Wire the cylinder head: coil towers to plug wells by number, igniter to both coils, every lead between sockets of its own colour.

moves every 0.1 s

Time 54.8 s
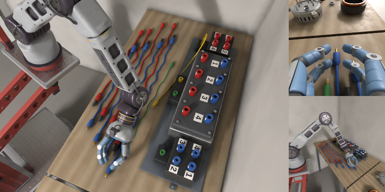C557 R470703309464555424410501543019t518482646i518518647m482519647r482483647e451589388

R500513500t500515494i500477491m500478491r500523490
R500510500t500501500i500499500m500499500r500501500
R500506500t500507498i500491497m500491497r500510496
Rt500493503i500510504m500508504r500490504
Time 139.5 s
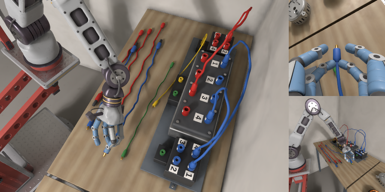C557 R470688321485580441430534563032t518476647i518524647m482510644r482490644e431569399

R522487493507507481500
R521488493508508482500
R522488494508508483500
R522488494508509483500
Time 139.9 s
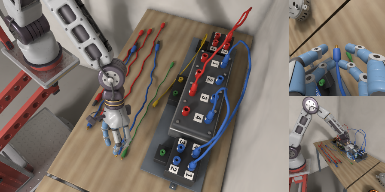C557 R479684318500587450447543574032t518476647i518524647m482510644r482490644e427567399

R522489495508509483500
R522489494508510483500
R523489494509510484500
R524490495509511485500
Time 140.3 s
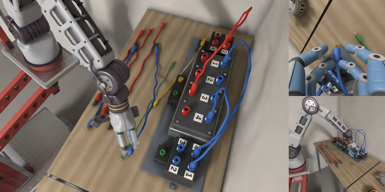C557 R489679315514590458469544584032t518476647i518524647m482510644r482490644e426567397

R524491495509511485500
R524491495510512486500
R524490494510512486500
R525491495510513487500
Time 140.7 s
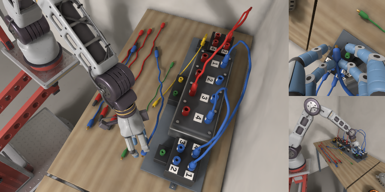C557 R499675313526590466492537593032t518476647i518524647m482510644r482490644e427569394

R526492495511513487500
R527493495511513488500
R526493495511513488500
R527494495512514489500
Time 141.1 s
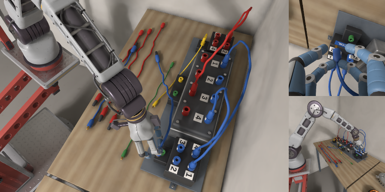C557 R510673311535590474516522596032t518476647i518524647m482510644r482490644e430573390

R527495494512514490500
R527498494512514491500
R525500494511513492500
R520501495509510494500
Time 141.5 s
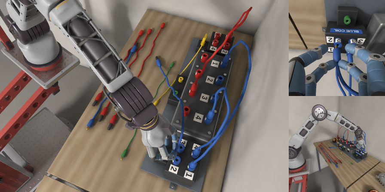C557 R520672308542589480536504593032t518476647i518524647m482510644r482490644e434578385

R513501497506506496500
R506500498
R501501499501501499500
hold
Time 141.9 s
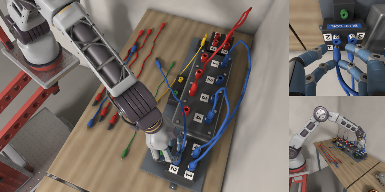C557 R523672308543588482539500592032t518476647i518524647m482510644r482490644e436580383

hold
R500499500
hold
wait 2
R500499499
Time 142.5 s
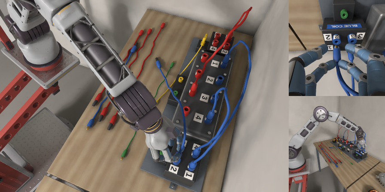C557 R523672308543588482539500592032t518476647i518524647m482510644r482490644e436580384

hold
R500500500
hold
hold
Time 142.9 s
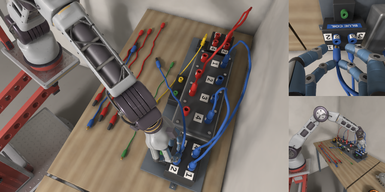C557 R523672307543588482539500592032t518476647i518524647m482510644r482490644e436580383

hold
R500502500
R501504500
R501507500
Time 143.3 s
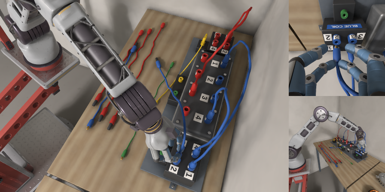C557 R523673307543588482539500592032t518476647i518524647m482510644r482490644e436580383

R501508500
R500509500
R500509500
R500511501
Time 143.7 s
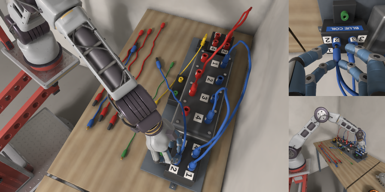C557 R523676307543588482539500592032t518476647i518524647m482510644r482490644e437581383

R500513500
R500513500
R500513500
R499513501501500500500
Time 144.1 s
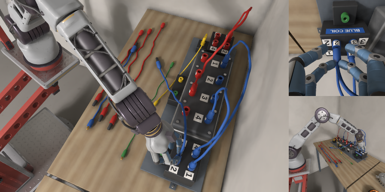C557 R523679307544588481539500592032t518476647i518524647m482510644r482490644e437582382

R499515501
R500515501
R500510501
R500506501
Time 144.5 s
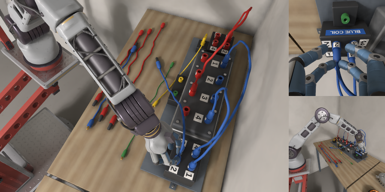C557 R523680307545587481539500592032t518476647i518524647m482510644r482490643e437582382

R500502501
R500499500
R500497500
R500497500
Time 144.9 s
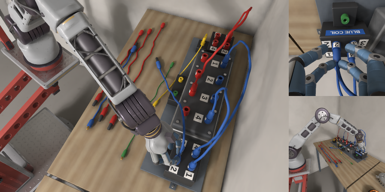C557 R523680307544588482539499592032t518476647i518524647m482510644r482490644e437583382

hold
hold
Rt500504500i500496500m500505503r500494503
Rm500511503r500489503
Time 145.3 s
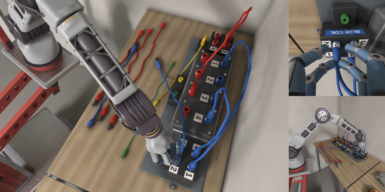C557 R523680308544588482539499592029t518478647i518523647m482511645r482489645e437583382

Ri500496500m500513503r500487503
R498500501m500509501r500492501
R494500503m500503500r500498500
R489498504m500499500
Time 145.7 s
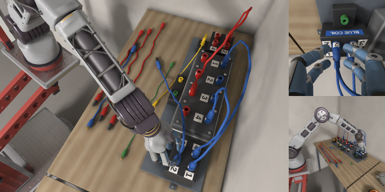C557 R522679308544588482539499592024t518480647i518520647m482521647r482479647e437582382

R483497508501501502500r500501500
R476495514505503504500m500499500
R477496524509506506500
R484499534512508509500
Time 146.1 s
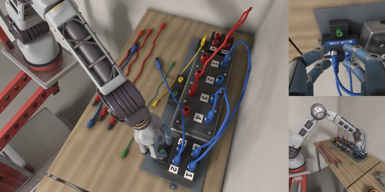C557 R513677316538591487545494589024t518480647i518520647m482520647r482480647e432577386

R494503543513509511500
R497503545513510511500
R500504546514510510500
R501504545514510510500
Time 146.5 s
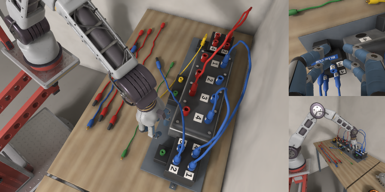C557 R513679334525597501558485580024t518480647i518520647m482520647r482480647e434575391

R502505544514509511500
R502505544514509511500
R502505545515509510500
R502505544514510510500
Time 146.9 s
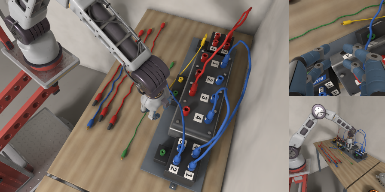C557 R514681353512598518570479568024t518480647i518520647m482520647r482480647e439576394

R503505544514510510500
R504506543514509511500
R503506543514509510500
R503506543514509510500
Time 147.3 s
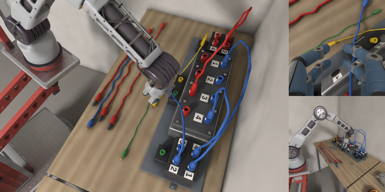C557 R515683371502594535582478553024t518480647i518520647m482520647r482480647e444579396

R503506543514510510500
R504508543515510511500
R504508543515510510500
R504509542514510510500
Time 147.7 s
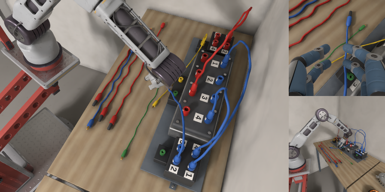C557 R517686389496584554591480537024t518480647i518520647m482520647r482480647e450582397

R503509542514509510500
R503511541514509510500
R503512541514510510500
R503514540514510510500
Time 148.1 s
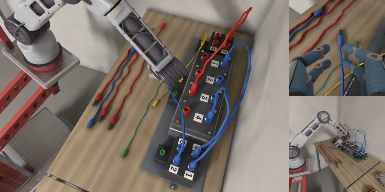C557 R519690406494572569597488521024t518480647i518520647m482520647r482480647e455587399

R503517538514510510500
R503521537514509510500
R502521529512508509500
R502519518509506506500
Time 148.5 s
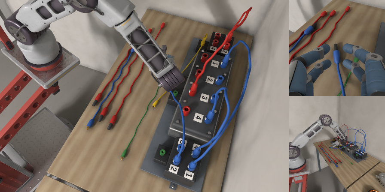C557 R521697420495557582600498508024t518480647i518520647m482520647r482480647e462594399

R501513508506504503500
hold
R500502500
hold
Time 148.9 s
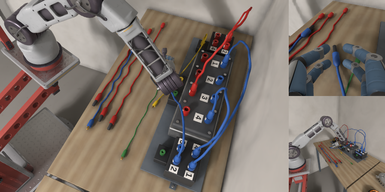C557 R521700421496554584600499505024t518480647i518520647m482520647r482480647e464597398

hold
R500506500500501500500t500503500i500498500m500497500r500502500
R500512500t500502500i500499500m500498500r500501500
R500516500t500511496i500485495m500484494r500515495
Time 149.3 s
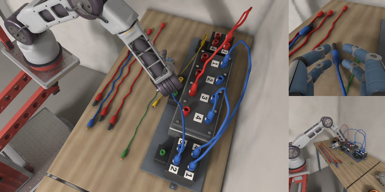C557 R521703421497554584600499505020t518482647i518518647m482518647r482481647e465598398

R501515500t500502500i500499500m500498500r500501500
R500512500t500504499i500495499m500495499r500505499
R500507501t500497501i500504502m500505502r500496502
Rt500498501
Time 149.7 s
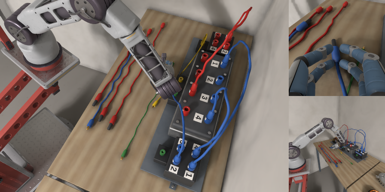C557 R521707421497554584600499505012t518486646i518514646m482513646r482486646e467601397

hold
hold
hold
Rt500492500i500509500m500491499r500510499
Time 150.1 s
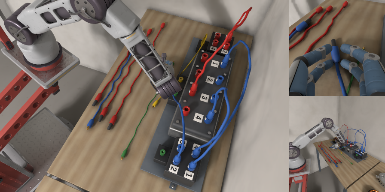C557 R521707421497554584600499505016t518484647i518516646m482515646r482484646e467601397

Rm500480491r500520491
Rm500480491r500520491
Rm500480490r500511495
Rm500481490r500517491
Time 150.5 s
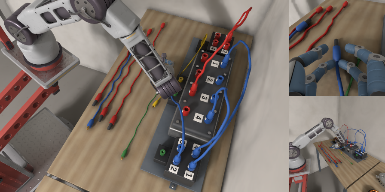C557 R521707421497554584600499505031t518476647i518524646m482510645r482489645e467601397

hold
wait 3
R500497500
R500492500499500500500
R499482501495500496500
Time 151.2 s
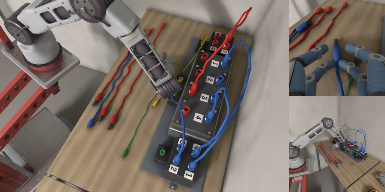C557 R521706421497555584600499505032t518476647i518524646m482510645r482489645e466600397

R498474502490500492500
R500469501487499488500
R505470498485498487500
R510472494484497487500
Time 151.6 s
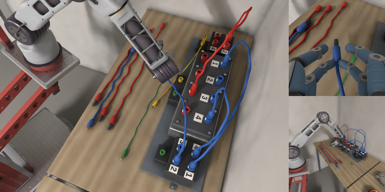C557 R522695421504568573599486507032t518476647i518524646m482510645r482489645e457586404

R514475492484496487500
R517478490484495488500
R519479489484495488500
R519480488484495488500
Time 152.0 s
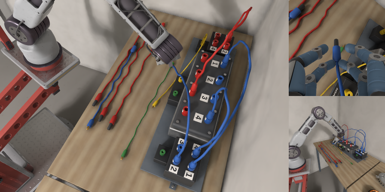C557 R528686416512581557595473518032t518476647i518524646m482510645r482489645e450577410

R519480488484494488500
R519481487484493488500
R520481487484493489500
R520482487485493489500
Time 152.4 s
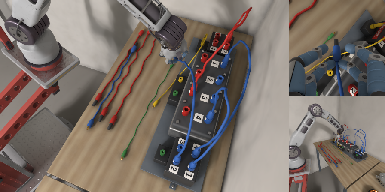C557 R536678410521590539587465534032t518476647i518524646m482510645r482489645e446573415

R520482487484492490500
R520483487484491490500
R521483487484491491500
R521484485484490491500
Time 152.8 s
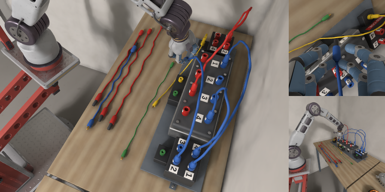C557 R544672404530593521577464552032t518476647i518524646m482510645r482489645e445571418

R521484485484490492500
R522485485484490493500
R523486485483489493500
R523487484483489494500
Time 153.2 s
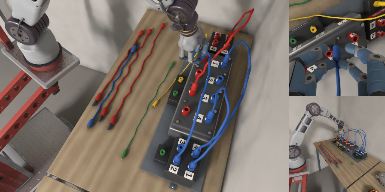C557 R553666397536593505565471570032t518476647i518524646m482510645r482489645e446572419

R523486484484489494500
R525489484484489495500
R526491484483488496500
R527494485484488497500
